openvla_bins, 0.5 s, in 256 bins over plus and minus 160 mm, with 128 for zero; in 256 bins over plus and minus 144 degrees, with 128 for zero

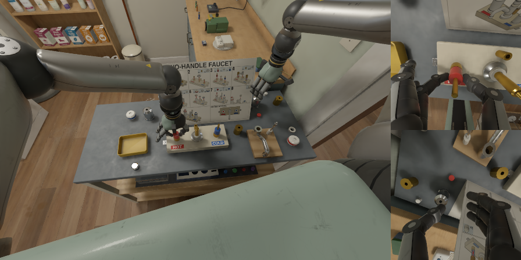R 311 -180 711, 0 53 85, -81 50 -31, 41, tips 0 -29 144, 23 29 146, 0 29 146, -23 29 146. L -87 18 685, -3 51 86, 99 -7 8, 22, tips 0 20 145, 23 -82 144, 0 -19 146, -23 -82 144. Base. Head -16 58. Camera 670, 0 -53 -85

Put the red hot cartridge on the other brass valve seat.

128 128 128 128 128 128 96 128 120 130 128 133 129 128 132 129 128 132 129 128 128 128 128 128 128 52 128 137 131 128 128 128 128 114 132 128 128 128 128 128 128 128 128
